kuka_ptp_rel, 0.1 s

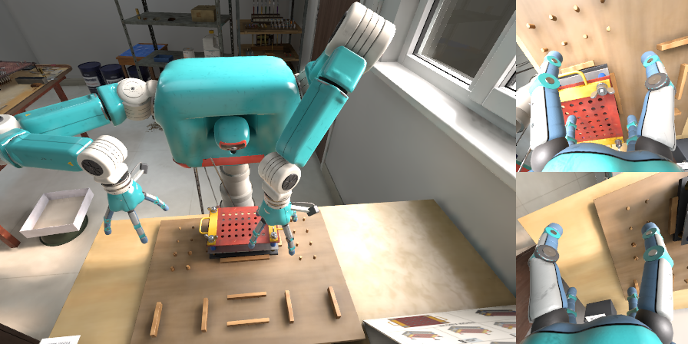R joints 65 74 -54 134 92 -92 49, 338 -268 143, -1 0 -100, 91 41 -1, 126, tips 0 -73 123, 73 0 123, 0 73 123, -73 0 123. L joints 133 27 -134 108 -43 35 90, 402 92 117, 0 0 -100, 89 46 0, 126, tips 0 72 123, 73 0 123, 0 -73 123, -73 0 124. Torso joints 377. Base. Camera 767 -1 671, -73 10 -67, 12 99 1

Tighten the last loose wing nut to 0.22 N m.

R: PTP_REL {A1 -0.01, A2 -0.01, A3 -0.01, A4 -0.06, A5 -0.01, A6 0.01, A7 -0.05}
L: PTP_REL {A1 0.97, A2 2.22, A3 -0.70, A4 1.72, A5 -0.34, A6 0.30, A7 -0.79}
